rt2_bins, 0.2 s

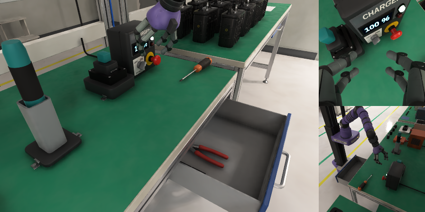R 712 -331 942, 50 -10 -86, -43 -89 -14, 54, tips 18 -35 147, 18 35 146, -18 36 146, -18 -35 146. Camera 335 176 1166, 47 -67 -58, -83 -56 -3

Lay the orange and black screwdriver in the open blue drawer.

0 120 109 123 135 129 101 144 128 128 128 128 128 128 128 128 128 128 128 128
